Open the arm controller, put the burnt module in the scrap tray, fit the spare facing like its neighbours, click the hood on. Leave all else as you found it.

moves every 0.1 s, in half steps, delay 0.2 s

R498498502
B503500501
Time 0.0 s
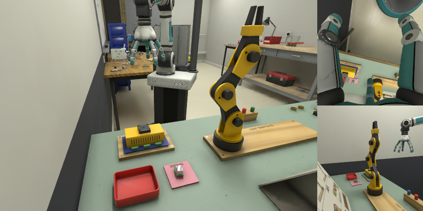C527 R485538449500600500593500463158t500410647i585472647m553573647r447573647l415472647e513466546

B509500504
B518500508
B527500512
B535501515
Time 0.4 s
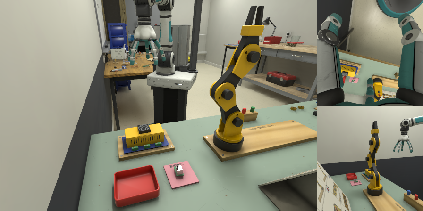C527 R485538447500600500593500464158t500410647i585472647m553573647r447573647l415472647e512466545

B542501518
B547501520
B551501522
B554501524
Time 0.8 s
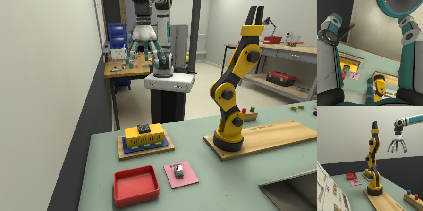C527 R485538430500600500595500469158t500410647i585472647m553573647r447573647l415472647e508466531

B554501524
B553501523
B551502522
B548501521
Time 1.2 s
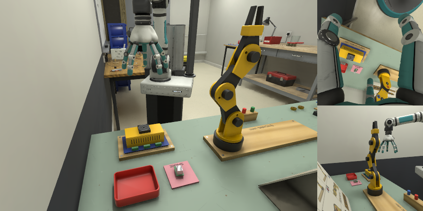C527 R486538405500600500597500475158t500410647i585472647m553573647r447573647l415472647e503466508

B542501519
B535501516
B528500512
B519500508
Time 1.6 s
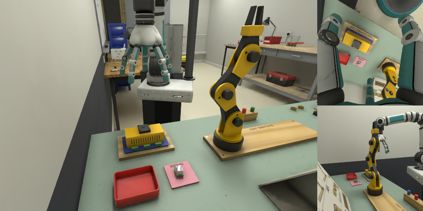C527 R489538384500600500598500481158t500410647i585472647m553573647r447573647l415472647e499466487

B510500504
hold
hold
hold
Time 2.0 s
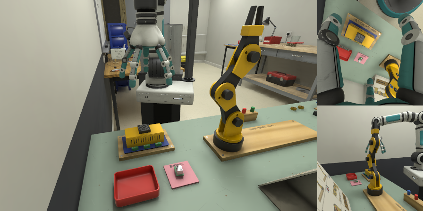C527 R491538377500600500599500483158t500410647i585472647m553573647r447573647l415472647e498466479

hold
hold
Ri505499498l495499498
Ri513496493l487496493
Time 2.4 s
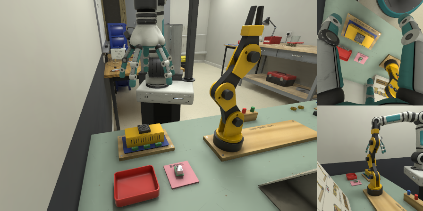C527 R491538377500600500599500483158t500410647i585472647m553573647r447573647l415472647e498466479

Ri519494489l481494489
Ri518494488l482494488
Ri513496491l487496491
Ri509497493l491497493
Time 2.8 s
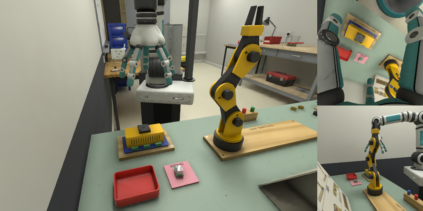C527 R491538377500600500599500483158t500410647i600468639m553573647r447573647l400468639e498466479

Ri506498495l494498495
Ri504498496l496498496
R498500502500502500500t500502500m499499500r501499500
R498506498500510500500t500505500m497496500r503496500
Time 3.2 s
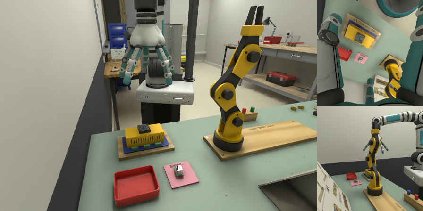C527 R491538377500600500599500483158t500410647i611464631m553573647r447573647l389464631e498466479

R496516492500522500500t500508500m495493500r505493500
R492528486500538500500t500510500m494492500r506492500
R490538482500550500500t500510500m494492500r506492500
R490546478500558500500t500508500m494492500r506492500
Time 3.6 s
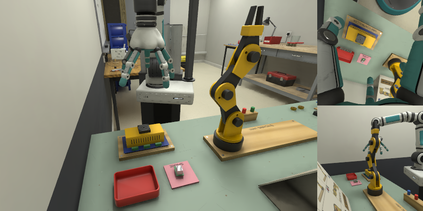C527 R490541376500600500596500471150t500417647i612463629m549567647r451567647l388463629e498467477

R490548476498562500500t500506500m494491500r506491500
R490548476498562500500t500505500m494491500r506491500
R490548476500562500500t500506500m494491500r506491500
R490552476500564500500t500507500m494491500r506491500
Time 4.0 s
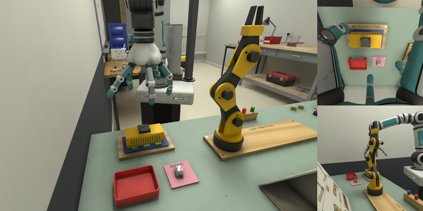C527 R489551371500600500574500433126t500427647i612463629m541557647r459557647l388463629e497467471

R490556476498562500500t500507500m493491500r507491500
R492560482498548500500t500508500m494492500r506492500
R494558490498530500500t500508500m497497500r503497500
R496546498500516500500t500508500m498497500r502497500
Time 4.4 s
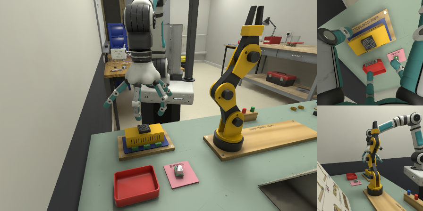C527 R487563365500600501536501407104t500435647i612463629m534546647r466546647l388463629e496469462

R498530502t500508500
R500514502t500501499m498497499r502497499
R500504502498500500500t500509498i498501502m493491498r507491498l502501502
Rt500502500i501500500m500499500r501500500l499500500
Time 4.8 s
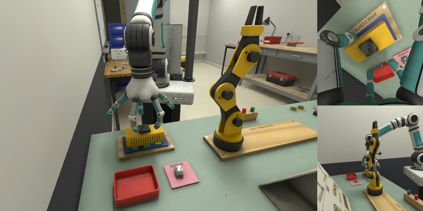C527 R486573364500600501525501403091t500445647i612463629m531543647r469543647l388463629e496470457

Rt500507500i499501501m498497500r502497500l501501501
Rt500499501i501500500m503504501r497504501l499500499
hold
R498496504
hold
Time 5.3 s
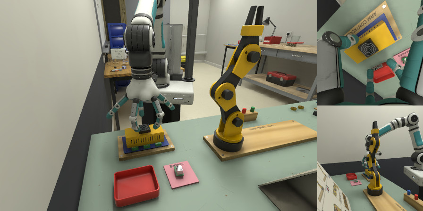C527 R486573364500600500525500403083t500450647i612463629m529540647r471540647l388464630e496470457

Rt500499500
R498498502
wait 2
R498512504
R496530504
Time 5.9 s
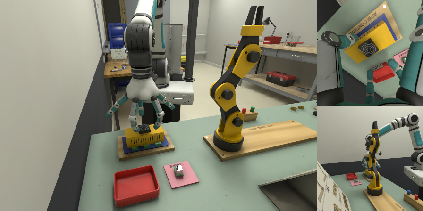C527 R486573364500600500525500403088t500448647i613463629m531542647r470542647l387463629e496470457

R496544504
R496548502
R498542502
R500530502
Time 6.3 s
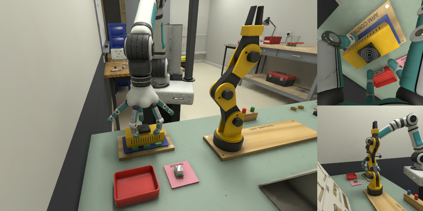C527 R486580364500600500525500403088t500448647i613463629m531542647r470542647l387463629e495471455

R500514504
hold
R498498502
hold
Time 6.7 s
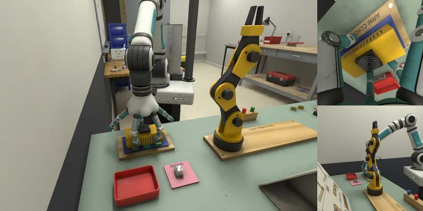C527 R486586364500600500525500403088t500448647i613463629m531542647r470542647l387463629e495472452

Rt500502500m499499500r501498500
Rt500505500m497496500r503496500
Rt500509500m495493500r505493500
Rt500511500m493491500r506491500
Rt500511500m493490500r507490500
Rt500504499m498497499r502497499l501500501
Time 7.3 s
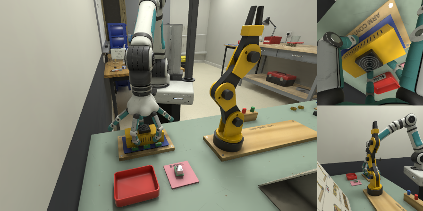C527 R486586364500600500525500403080t500453647i613463629m528539647r472539647l387463629e495472452

Rt500510497i497501503m495493497r505493497l502501503
Rt500517493i494502505m491487494r509488494l504501504
Rt500521491i494502505m488484493r512484493l506502505
R498490502i494502505l506502505
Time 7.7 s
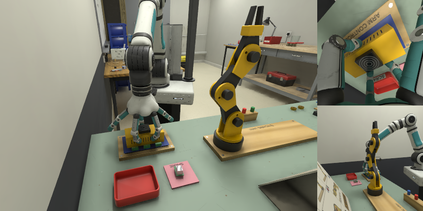C527 R486586364500600500525500403063t500461646i612463630m524533646r476532646l388463629e495472452

R498478502t500520492i494502505m490484494r510484494l506502505
R498458502i494502505l506502505
R504446504i494502504l506502504
R524440516i495502504l506502504
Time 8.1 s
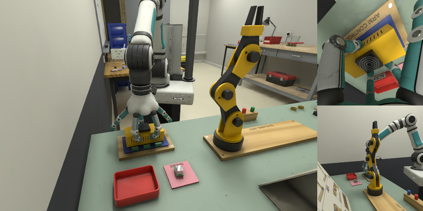C527 R486584364500600500525500403060t500463645i605466636m522532646r478531646l394466635e495471453

R546446534t500521492i496501503m497484495r503484495l506502504
R568470548t500521491i496501502m500484495r500484495l507502504
R584496556i500500499m501483495r499483495l507502504
R590506560t500520492i501500499m502483496r498483496
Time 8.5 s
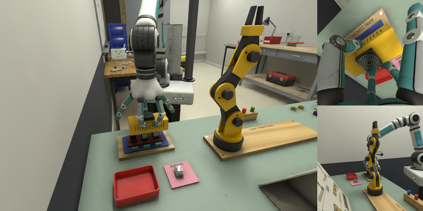C527 R491573368500600500525500403055t500463646i599468640m516531645r484531645l401468640e497469461

R588508562500502498500i497501501l504502502
R586512560i494502503m502483496r498483496l503501502
R580520556m503483495r497483495l503501501
R562542542t500520492i495502503m504483496r496483496
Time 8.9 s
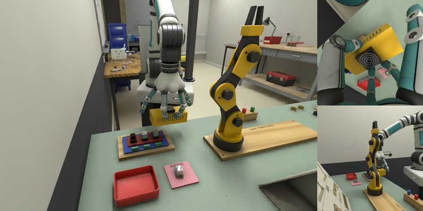C527 R510573381499600499525500403055t500462646i598468641m517530645r483530645l408470644e499467472

R540564528i496501502m505484496r495484496
R518566514t500520492m506485496r494485496
R504556506m507485496r493485496
R498536502
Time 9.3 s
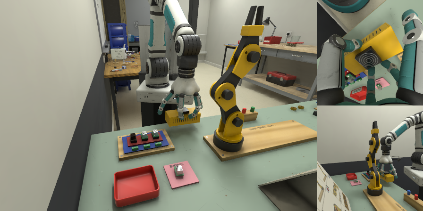C527 R524582390499600500524500403055t500461646i591471645m517529645r483529645l411471645e501467474

R498520500
Rt500522491m507484496r493484496
Rm494488495r506488495
R498512502
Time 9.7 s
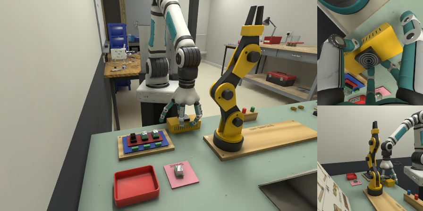C527 R525590390500600500524500403055t500461646i589471645m518528644r482528645l411471645e502467469

Rt500523492
R498512500t500518493m495488496r505488496
Rt500511498m500495500r500495500l501500500
Rt500490506i498501501m510509505r487513507l502501501
Rt500464506i497501502m524527507r474531507l503501502
Rt500456502i497501501m532539503r472533504
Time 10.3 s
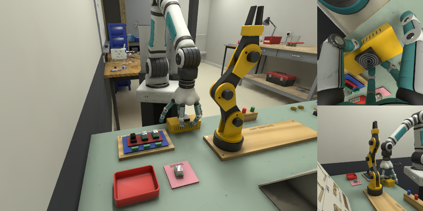C527 R525590391500600500524500403055t500461645i589471645m516529644r484529644l411471645e502467469

Rt500461496m525531498r474532496
Rm516521495
Rt500492497m508510496
Rt500497498
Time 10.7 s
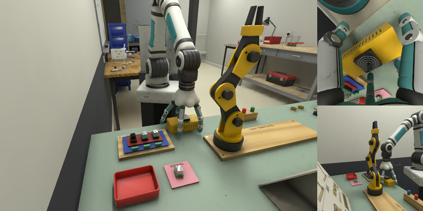C527 R525592390500600500524500403141t500419650i586472647m545563650r456562651l414472647e502468468

R498496502t500501499i499501500m501500499r500501499l501500500
R498476502t500509500i495502501m498496500r502497500l505502500
R498448502t500512500i492503500m495493500r504494500l508503500
R498436502t500511500i490503500m494492500r506492500l510503500
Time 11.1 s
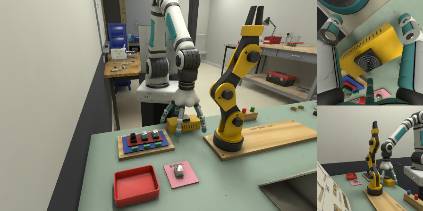C527 R525592390500600500524500403158t500411647i585472646m552572647r447572647l414472647e502468469

R496440500t500507499i490503499m494492499r506492499l510503499
R480450490502492500500t500505500i490503500m494492500r506492500l510503500
R460460478500484500500t500504500i490503500m494491500r506492500l510503500
R450476472500482500500t500504500i490503500m493491500r506491500l510503500
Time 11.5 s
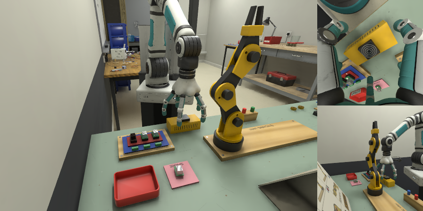C527 R525580390500600500524500403138t500425647i574476647m546563647r454563647l426476647e500467476

R446492472500482500500t500505500i489503500m493490500r506491500l510503500
R446502472500482500500t500507500i489504500m493491500r506491500l510503500
R446502472500480502500t500508500i489504500m493491500r506491500l510504500
R446502472500480502500t500508500i489504500m493491500r507491500l511504500
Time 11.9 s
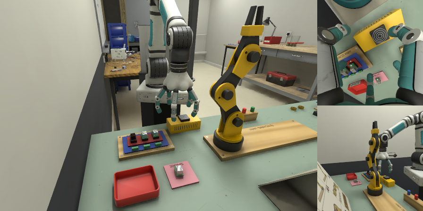C527 R515574385501600500537500407118t500430647i562480647m538552647r461553647l438480647e500467475

R446502470498482500500t500508500i489504500m493490500r507491500l511504500
R446502472498482500500t500508500i489504500m493490500r507491500l511503500
R446502472500480502500t500509500i488504500m493490500r507491500l511503500
R446502472500480502500t500509500i488503500m493490500r507490500l511504500
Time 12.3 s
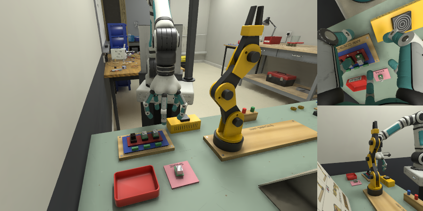C527 R504575378501600500550500413094t500440647i549484647m530542647r468543647l450484647e499467469

R448502472500482500500t500510500i488503500m493490500r507490500l512504500
R448502474498482500500t500511500i489503500m493490500r507490500l512504500
R446502474498482500500t500511500i489504500m493490500r507490500l512504500
R446500472500482502500t500511500i489504500m493490500r507490500l511504500
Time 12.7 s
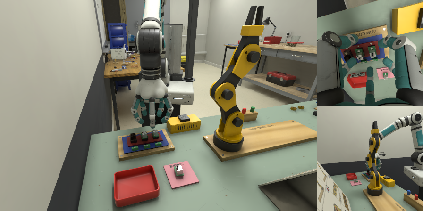C527 R492576371501600501562500422068t500451647i536488647m522530647r477532647l462488647e497469462

R448502472500482502500t500511500i488504500m493490500r507490500l511504500
R456502478498484500500t500511499i494502499m496495499r504495499l507502499
R466500484498488500500t500512500i494502499m497496499r504495499l507502499
R480498492t500512500r503496499
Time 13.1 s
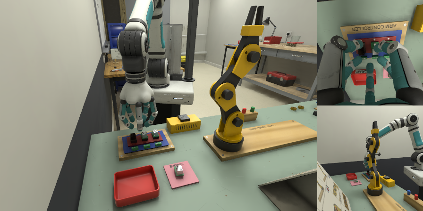C527 R481577365500600501573500431041t500465647i523492647m514519647r484521647l475492647e494471456

R492498498500498502500t500504500m499498499r502498499l503501499
Rt500505497i489504495m493491495r508490495l512504495
Rt500502500i499500500m500500501r501499500l501500500
Rt500502499i498501499m499499499r501499499l502500499
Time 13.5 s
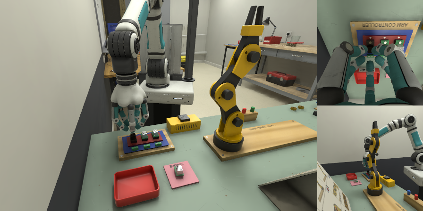C527 R476577362500600500577500436024t500478647i518494646m511515646r488516646l482494646e493471453

Rt500508497i491503495m495493495r505493495l508503495
R500504502t500500501i503499502m502502502r498502502l497499502
R500510502t500498501i502499501m501502501r499502501l498499501
R500516504t500503499i496502498m497496498r503495498l504502498
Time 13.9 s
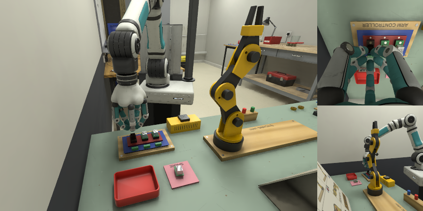C527 R476577362500600500577500436015t500481645i513496644m508511644r492512644l487496644e493471453

R500518504t500500501i504499502m502503502r498503502l496499502
R500516502m503503502
R498512502t500498502l494498503
R498514502i503499501r498502501
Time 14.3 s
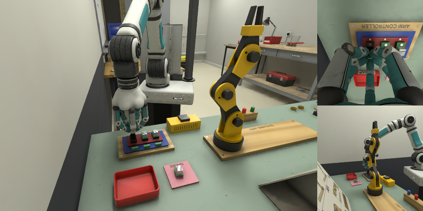C527 R476580362500600500577500436012t500484645i511496644m507510644r493510644l489496644e493472452

R498516502
R500516502m500501500
R500514502
hold
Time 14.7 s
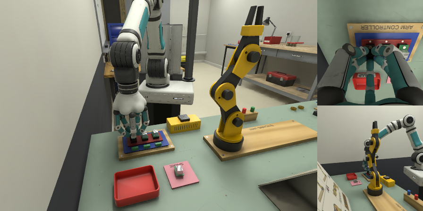C527 R476584362500600500577500436021t500481647i517494647m511514647r489515647l483494647e492473450

R498502502
hold
hold
Rt500502500i498501500m500499501r502498500l502501500
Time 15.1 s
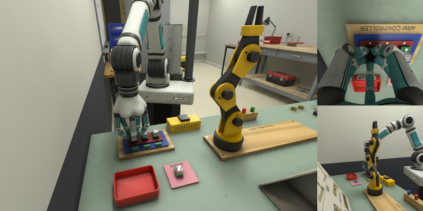C527 R476586362500600500577500436021t500481647i517494647m510514646r489515647l483494647e492473449

Rt500505500i495502500m498497501r504496500l505502500
Rt500505500r504495500
Rt500501500i500500499m497495500r500500499l506502500
Rt500504498i495502497m497496497r504494496l505501497
Rt500510494i487504492m492489492r509487491l512504492
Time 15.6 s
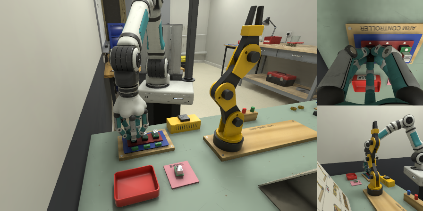C527 R476586362500600500577500436017t500484648i516495648m509513648r490514648l485495648e492473449

Rt500515492i479507488m488484487r514481487l519506487
Rt500516491i478507487m487482486r514480486l520507486
R500496502i480508487
R498490502m488483487r514481486
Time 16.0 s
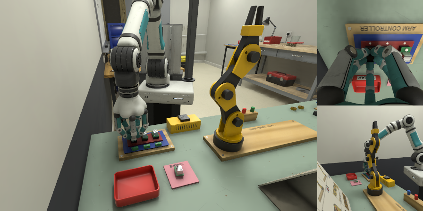C527 R476586362500600500577500436014t500485646i514495646m508511646r490513647l487495646e492473449

R498482502m488484487
R498474502
R500466498
R502462486
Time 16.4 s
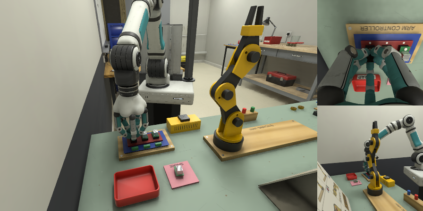C527 R476584362500600500577500436014t500486646i513495646m508511646r490513647l487496646e492473450

R504458466
R508474434
R514496408
R516508396
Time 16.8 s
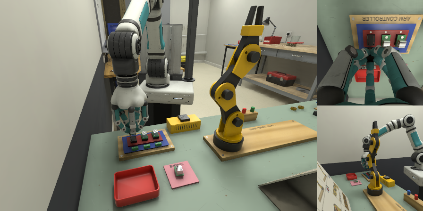C527 R477576356500600500577500436014t500486646i513495646m508511646r490513647l487496646e493473450

R516508396
R516506400
R514508410i481509487m486484487
R508520438
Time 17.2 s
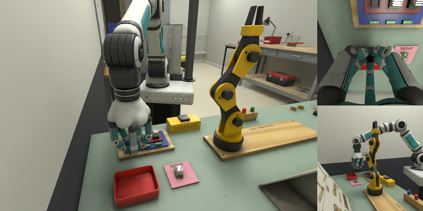C527 R481578333500600501577501436014t500486646i513495646m508511646r490513647l487496646e492482432

R504526468
R500516490
hold
hold
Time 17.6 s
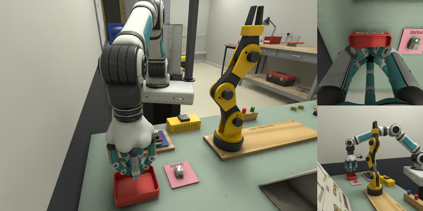C527 R483582321500600501577501436014t500486646i513495646m508511646r490513647l487496646e492492420

hold
R498516502
R498532502
R500540502
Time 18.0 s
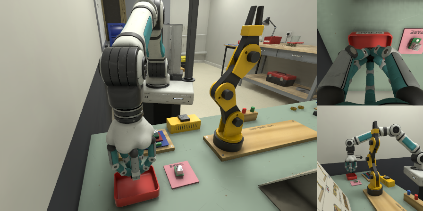C527 R483583321500600500577500436014t500486646i513495646m508511646r490513647l487496646e492493419

R500538502
R498528502
R498516504
R498506504i482510487r514480485
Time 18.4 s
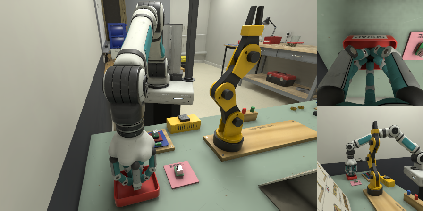C527 R483592321500600500577500436014t500486646i513495646m508511646r490513647l487496646e492495417

hold
hold
R500500502500498498500t500507496i490505494m493492494r507489493l510504494
Rt500499500i500499500m500499500r501500500l501500500
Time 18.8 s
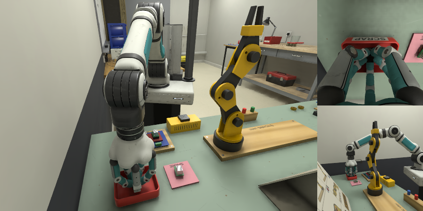C527 R483593321500600500577500436014t500486646i513495646m508511646r490513647l487496646e492495417

R498500502500500500500m501500500r500501500l499500500
Ri501500500m500501500
Rt500500499m500501499r500500499l499500499
Rt500499499i501500499r499501499
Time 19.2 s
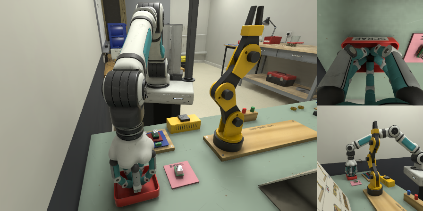C527 R483593321500600500577500436018t500484647i515494647m510513647r489515648l485495647e492495417

Rt500495500i505499500m503504500r497504500l495499500
Rt500493500i507499500m504506500r497504500l493498500
Rt500495500l494498500
Rt500498500m502502500r499501499l497499500
R500486502
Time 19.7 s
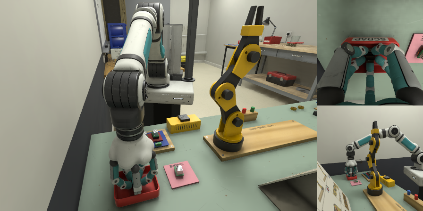C527 R483593321500600500577500436027t500479646i519493646m512517646r487518647l481494646e492495417

R500468502
R508446504500502500500i500500501
R524430510500504500500i499500500
R550438518500506500500
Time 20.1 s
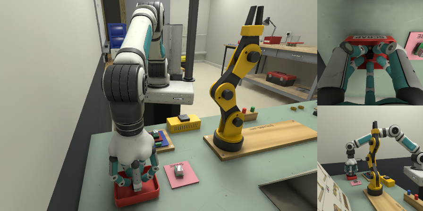C527 R483589321500600500577500436029t500478646i522493646m513518646r487518646l479493646e492494418

R578468526500510500500
R592492530500512500500
R592496530500512500500
R578496528500510498500
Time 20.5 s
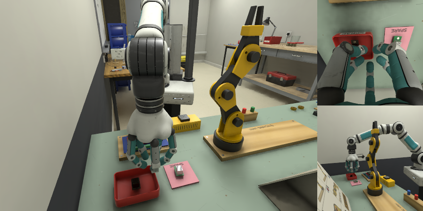C527 R496579326500600500573500432029t500478646i521493647m513518646r487518646l479493646e497489423

R556498520500506498500
R530498512500504498500
R512498506
hold
